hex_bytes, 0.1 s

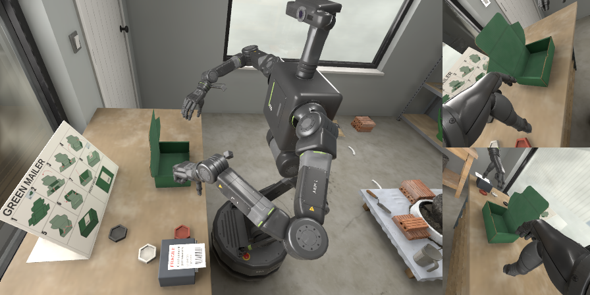R -83 668 992, -17 94 -30, -45 -34 -82, 79, tips 15 0 124, 21 94 125, 4 94 125, -13 93 122, -28 94 107. L -64 679 565, -8 99 7, 75 11 -65, 96, tips 15 12 123, 24 -106 124, 6 -106 125, -10 -40 69, -22 -39 61. Base. Camera 1624, 6 66 75, 100 -9 0

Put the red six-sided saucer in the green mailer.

8008008008008008002DE800800800800800800800800800800800800800800800800800800800800800000800800800800800800800800800800800800800800800800800800
